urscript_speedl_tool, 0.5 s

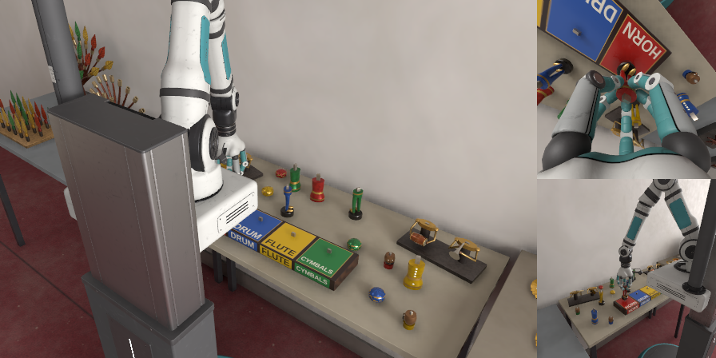R -123 758 1216, 0 100 0, -57 0 82, 25, tips 0 -20 147, 17 -5 146, 12 17 146, -12 16 146, -19 -6 146. Base. Camera 905, 0 53 85, 100 0 0

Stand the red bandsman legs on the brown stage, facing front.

speedl(in_tool([-0.003, -0.005, 0.023, -0.01, 0.02, 0.00]), a=5)
rq_move(239)
set_thumb([0.000, 0.000, 0.000])
set_index([0.000, 0.000, 0.000])
set_middle([0.000, 0.000, 0.000])
set_ring([0.000, 0.000, 0.000])
set_little([0.000, 0.000, 0.000])
set_base([0.000, 0.000, 0.000])
